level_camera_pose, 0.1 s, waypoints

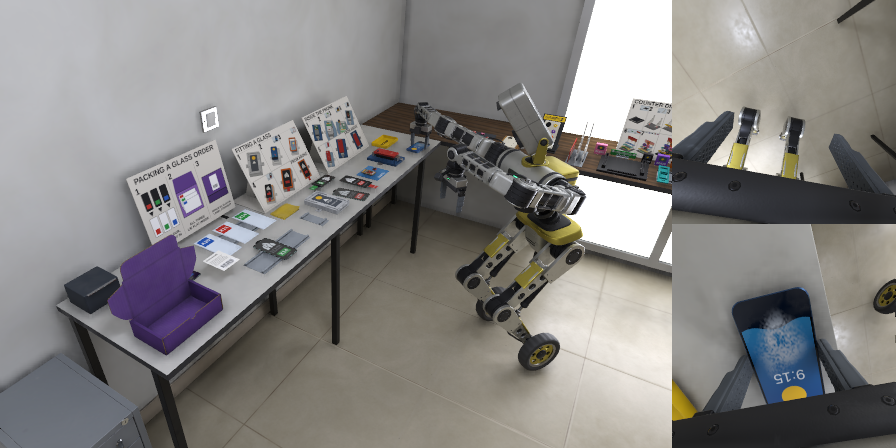R 457 997 2433, 0 100 0, 79 0 -62, 73. L 449 900 1611, 0 100 0, -32 0 95, 110. Base. Camera 1021, 0 53 85, 100 0 0
R614749858500600500579500438073 L612725653500600500468500595110 B500500500

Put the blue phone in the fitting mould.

R614737856500600500579500438063 B501500500
